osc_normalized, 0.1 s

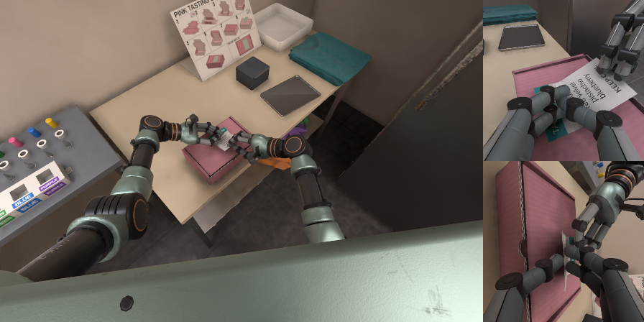R 541 -37 106, 47 75 -47, 42 27 87, 1, tips 0 -8 143, 12 9 146, -12 10 147. L 602 14 89, 15 -87 -47, -99 -16 -2, 0, tips 0 -1 142, 12 0 145, -12 5 141. Base. Camera 114 -8 747, 49 -6 -87, -13 -99 0

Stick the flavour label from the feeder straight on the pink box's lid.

[0.003, 0.000, -0.002, 0.000, 0.000, 0.000, 0.97, 0.000, 0.000, 0.000, 0.000, 0.000, 0.000, 0.000, 0.000, 0.000, 0.000, 0.000, 0.000, 0.000, 0.000, 0.000, 1.00, 0.000, 0.000, 0.000, 0.000, 0.000, 0.000, 0.000, 0.000, 0.000, 0.000, 0.000, 0.000]
